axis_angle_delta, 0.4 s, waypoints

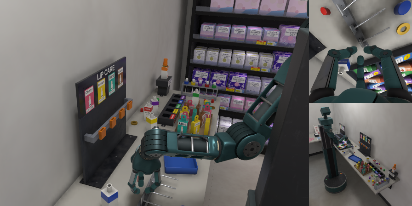R -55 438 104, 0 9 -100, -87 -49 -5, 20, tips 0 -18 153, 16 9 152, -16 9 152. Base. Camera -679 244 708, 88 23 -41, 28 -96 5

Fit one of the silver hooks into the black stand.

position: 0.5 0.2 -4.1; rotation: 0.94 0.33 -0.11 0.2; gripper: 2.0; thumb: 0.0 0.0 0.0; index: 0.0 0.0 0.0; middle: 0.0 0.0 0.0
base: 0.0 0.0 0.0
